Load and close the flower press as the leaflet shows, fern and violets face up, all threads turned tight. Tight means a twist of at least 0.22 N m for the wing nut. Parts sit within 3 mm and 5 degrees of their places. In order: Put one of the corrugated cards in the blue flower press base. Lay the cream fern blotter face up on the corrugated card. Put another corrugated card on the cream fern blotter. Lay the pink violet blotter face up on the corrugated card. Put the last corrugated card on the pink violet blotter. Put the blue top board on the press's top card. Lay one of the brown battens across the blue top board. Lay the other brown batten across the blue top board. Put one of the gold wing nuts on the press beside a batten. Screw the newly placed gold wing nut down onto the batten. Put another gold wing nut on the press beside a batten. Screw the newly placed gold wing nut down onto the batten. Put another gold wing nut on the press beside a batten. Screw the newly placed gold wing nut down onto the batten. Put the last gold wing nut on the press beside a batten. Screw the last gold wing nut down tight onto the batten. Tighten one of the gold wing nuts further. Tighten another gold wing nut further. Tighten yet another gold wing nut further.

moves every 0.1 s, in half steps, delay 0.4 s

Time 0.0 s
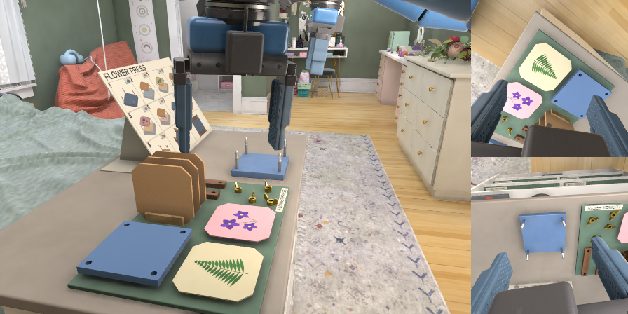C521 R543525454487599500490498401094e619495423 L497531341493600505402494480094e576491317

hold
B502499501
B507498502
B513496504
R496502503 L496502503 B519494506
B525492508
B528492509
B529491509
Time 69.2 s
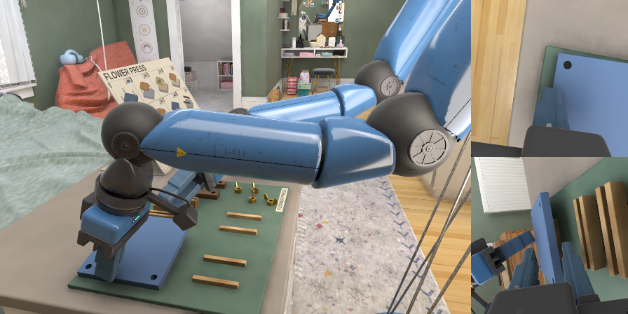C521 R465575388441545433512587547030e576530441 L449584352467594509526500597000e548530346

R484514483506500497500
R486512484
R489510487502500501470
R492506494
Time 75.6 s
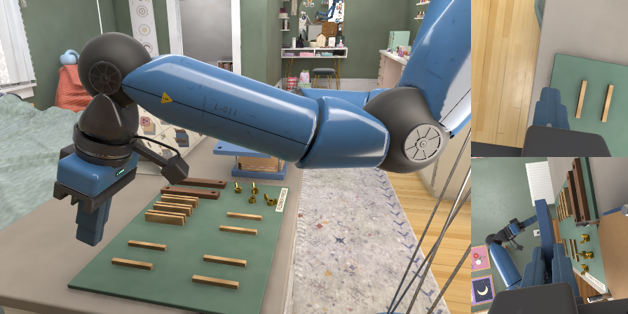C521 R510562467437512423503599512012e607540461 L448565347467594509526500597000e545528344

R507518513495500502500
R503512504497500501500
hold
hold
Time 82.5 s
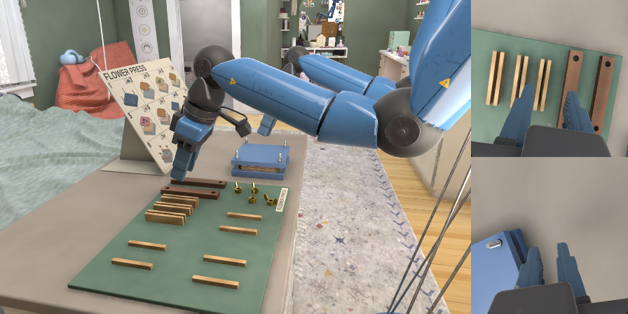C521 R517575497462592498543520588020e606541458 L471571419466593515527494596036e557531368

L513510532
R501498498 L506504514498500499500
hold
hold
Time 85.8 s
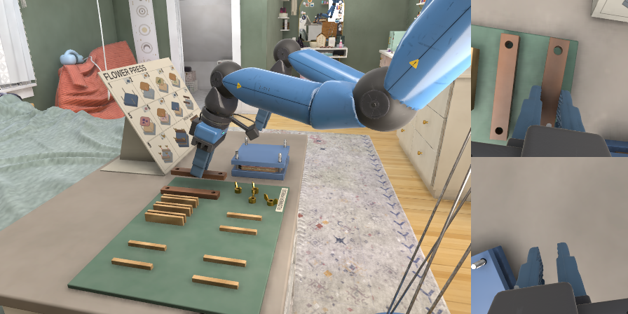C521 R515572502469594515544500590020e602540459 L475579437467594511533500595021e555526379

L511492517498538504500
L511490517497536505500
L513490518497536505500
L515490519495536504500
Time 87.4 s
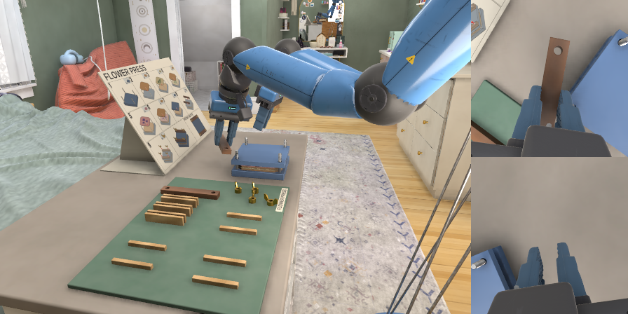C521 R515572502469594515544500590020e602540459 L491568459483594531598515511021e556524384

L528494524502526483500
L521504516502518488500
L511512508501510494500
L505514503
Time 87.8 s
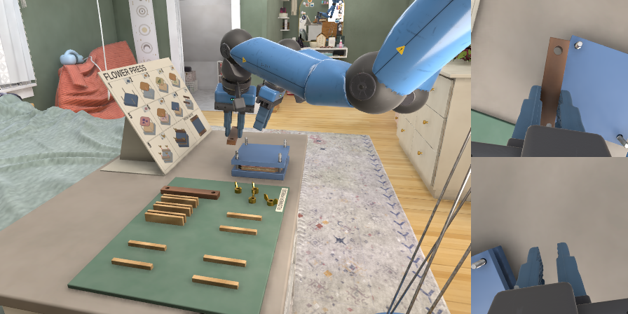C521 R515572502469594515544500590020e602540459 L498565465499594533599506485021e553520388

L501508503
L500504500500500500500
hold
hold
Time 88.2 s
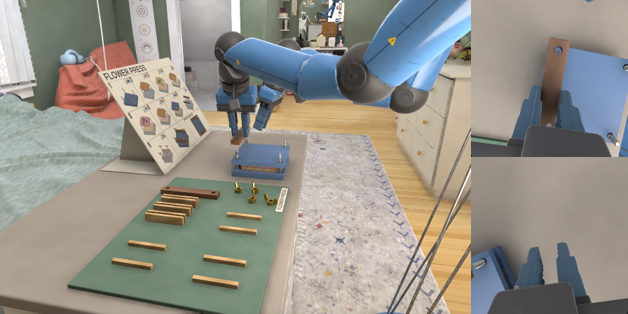C521 R515572502469594515544500590020e602540459 L501567468508594534597500476021e551518390

hold
L500500500
L500504500
L502506501
L503508499
L501510498
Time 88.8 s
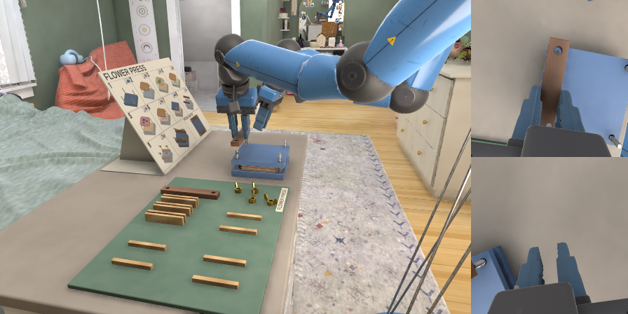C521 R515572502469594515544500590020e602540459 L501567468508594534597500476021e551518390

L500510500
L500510500
L500510500
L501510498
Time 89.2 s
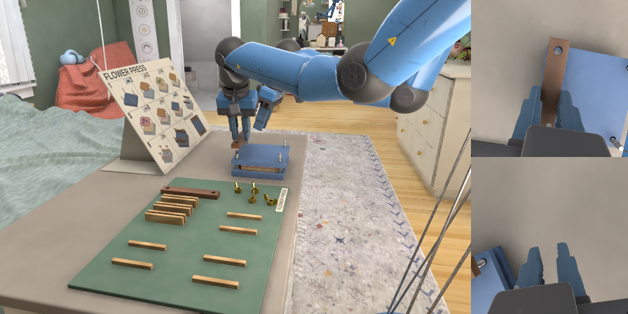C521 R515572502469594515544500590020e602540459 L501569468508594534597500476021e551518390

L501510498
L500512500497500501500
L500510500
L500508500
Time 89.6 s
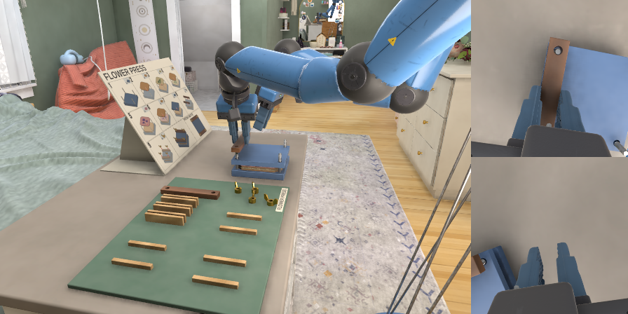C521 R515572502469594515544500590020e602540459 L501572468508594534597500476021e551518390

L500510500
L500512500
L500508500
L500506500
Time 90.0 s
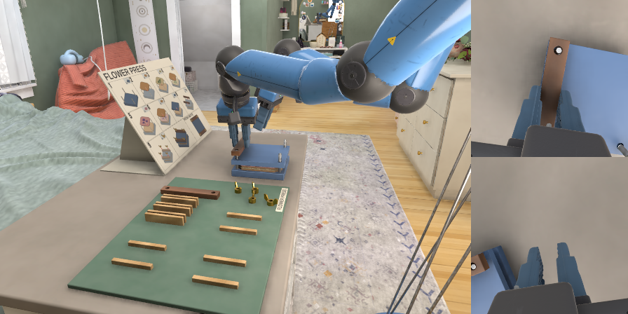C521 R515572502469594515544500590020e602540459 L501574468508594533597500476021e551518390

hold
hold
hold
hold
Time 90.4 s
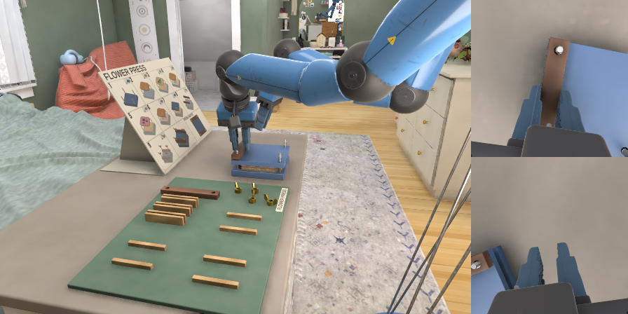C521 R515572502469594515544500590020e602540459 L501576468508594533597500476021e551518390

L500502500500500500513
hold
hold
hold
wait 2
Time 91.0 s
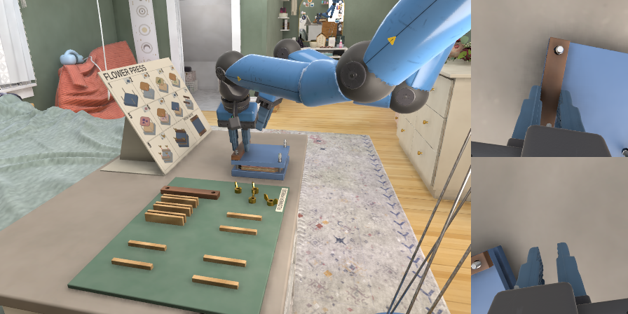C521 R516572502469594515544500590020e602540459 L501577468508594533597500476023e551518390

L501494498
L500486500
L500476500
L500462500500498500500
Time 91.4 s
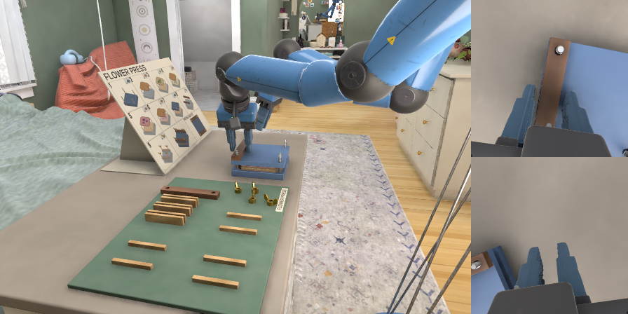C521 R515572502469594515544500590020e602540459 L501577468508594533597500476034e551518390

L496460495502492501503
L491470491501482503500
L487482486500472504500
L485490485502466505500
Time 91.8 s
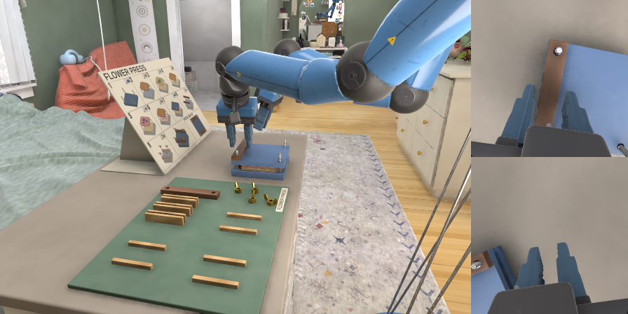C521 R515572502469594515544500590020e602540459 L501571468508594533597500476034e551518390

L483494484502464505500
L483496484501464507500
L483494482501464507500
L482496479502462505500
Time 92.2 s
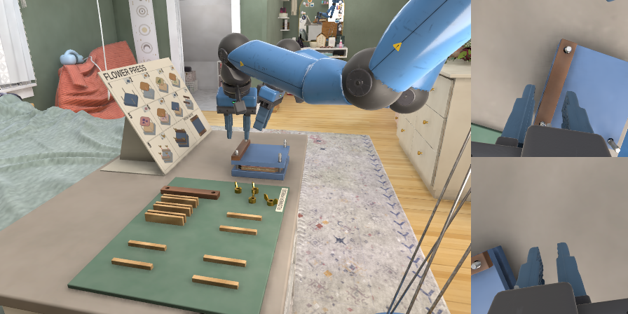C521 R515572502469594515544500590020e602540459 L498567465498594534600503496034e554521387

L480496478503462504500
L480496474504464502500
L477494470504464502500
L477496466504464500500
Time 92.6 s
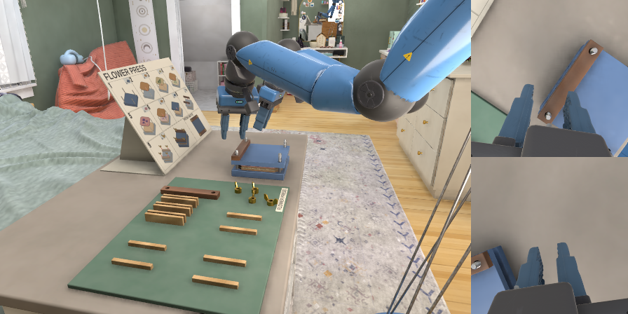C521 R515572502469594515544500590020e602540459 L494566461484593533597508525037e557525384

L475496462506464497500
L473498456506464494500
L472500451506464494500
L470500446506464494500
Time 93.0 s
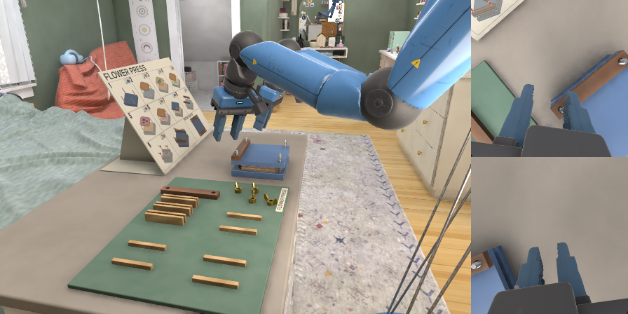C521 R515572502469594515544500590020e602540459 L490565455474592530586507551037e559527381

L470504441506464494500
L471512439504464493500
L474522441501464494500
L477530445497464496500
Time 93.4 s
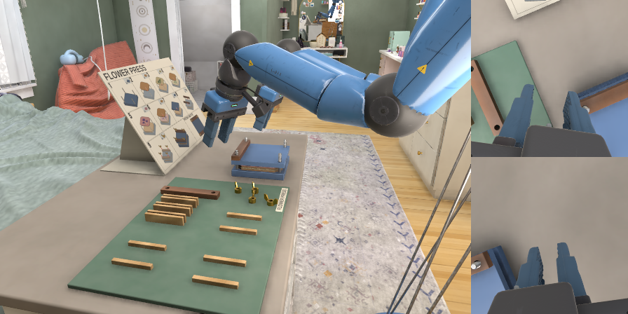C521 R515572502469594515544500590020e602540459 L483564444471592526568501573037e558529377

L480540449495466497500
L484544458495468497500
L488538467496472498500
L494526477498482499500
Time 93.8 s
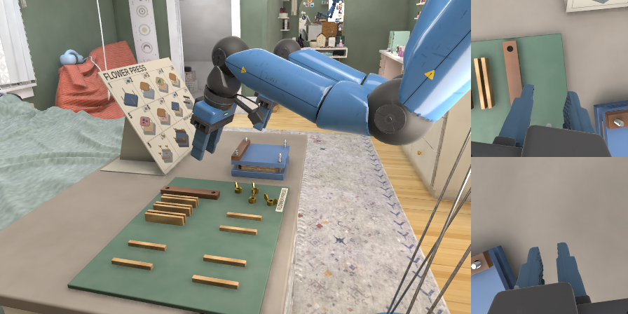C521 R515572502469594515544500590020e602540459 L477569431468593519545497589037e558530372

L498514487498492499500
hold
L500500500
hold
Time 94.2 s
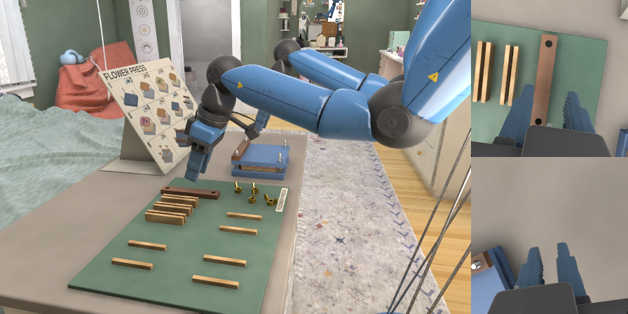C521 R515572502469594515544500590020e602540459 L474577423467594510526499596037e558531371

hold
L499506502
L497514501499498502500
L493520501
L492524503
L490524502
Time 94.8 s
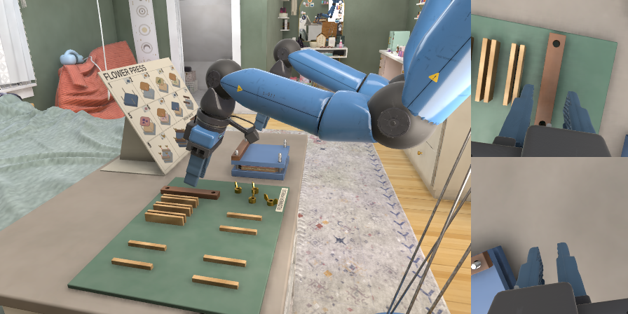C521 R515572502469594515544500590020e602540459 L474578423467594509526499597037e558531371

L492520503500500500474
L495514502
L497508501
hold
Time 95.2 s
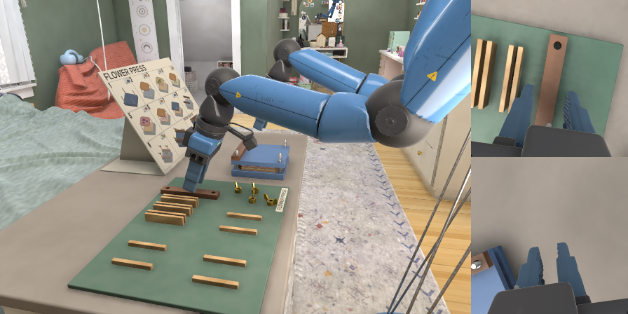C521 R515572502469594515544500590020e602540459 L473583423467594508525500597037e557530372

hold
hold
hold
L500492500
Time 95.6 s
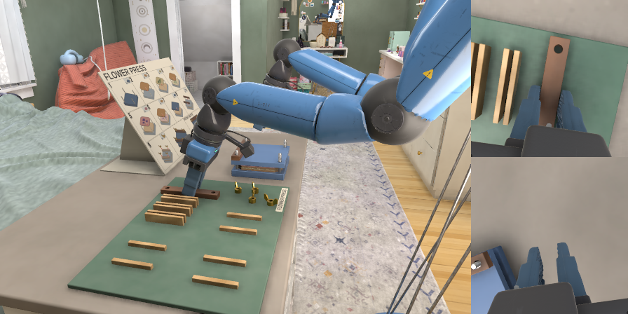C521 R515572502469594515544500590020e602540459 L471586423467594508525500597021e556529372

L500482500
L504470502500504500500
L507462504499510502500
L513466509499518502500
L518476514498528504500
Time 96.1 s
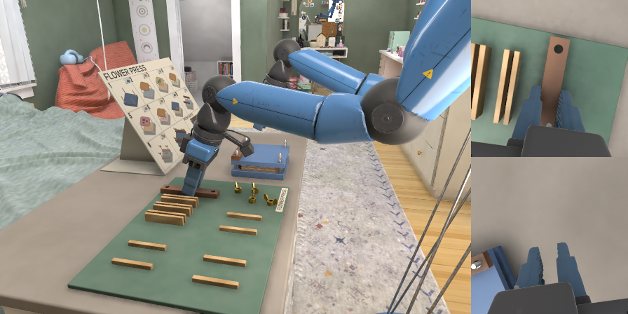C521 R515572502469594515544500590020e602540459 L471584423467594508525500597021e556529372

L521484516496534503500
L525488518496536503500
L524488519496536503500
L524486519495538504500
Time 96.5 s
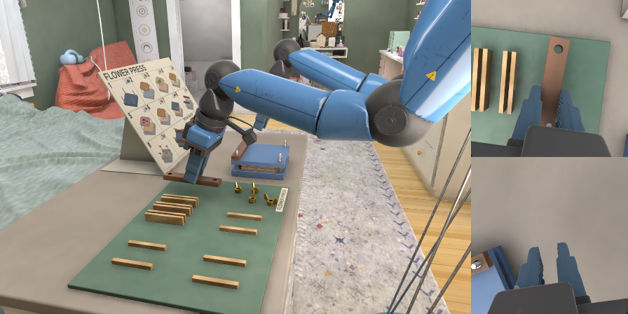C521 R515572502469594515544500590020e602540459 L474577425466593512538501592021e558531371

L528486519495538504500
L532486521495536504500
L536484526495536504500
L540484528495536504500
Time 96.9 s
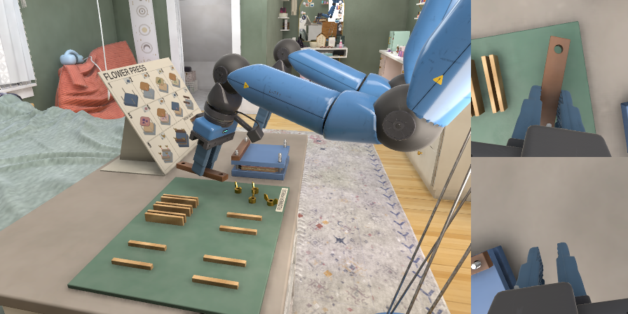C521 R515572502469594515544500590020e602540459 L479575429468593519563506578021e561532370

L545484531494536506500
L549482535494536506500
L555482538494536506500
L558484540495536504500
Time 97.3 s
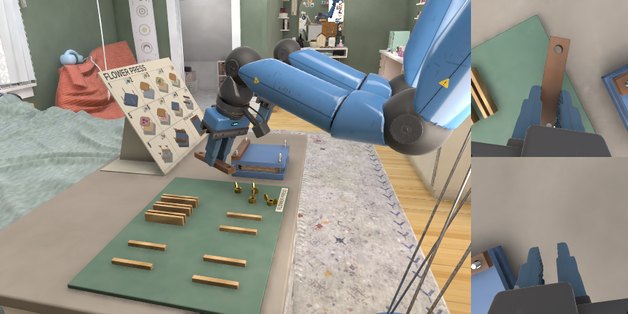C521 R515572502469594515544500590020e602540459 L487571435471593524582511557021e564533370

L562484542495538502500
L562486542495538502500
L562488542496536498500
L563490540498534495500
